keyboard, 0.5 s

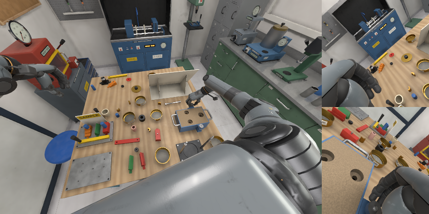R 249 685 521, -2 100 1, -100 -2 -7, 25, tips 17 25 124, 25 65 125, 6 66 125, -13 40 67. L -388 301 304, 0 100 1, 13 1 -99, 26, tips 16 -25 124, 25 -68 124, 6 -68 125, -13 -40 67. Base. Head -22 54. Camera 1647, 0 81 59, 100 0 0

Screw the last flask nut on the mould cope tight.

R> a1 k1 e43 x18 thumb 1 16 -5 index -1 -9 -4 middle 0 -7 -3 ring 0 0 -5
